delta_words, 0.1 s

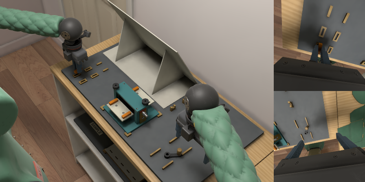R 162 861 578, 0 100 0, 61 -1 -79, 109. L -259 980 1052, -1 100 1, 68 1 -73, 10. Camera 1033, -1 73 68, 100 1 0

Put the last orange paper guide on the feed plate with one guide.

R right 1 down 1 tipaway 0 L right 37 up 19 near 26 tipleft 1 close 10
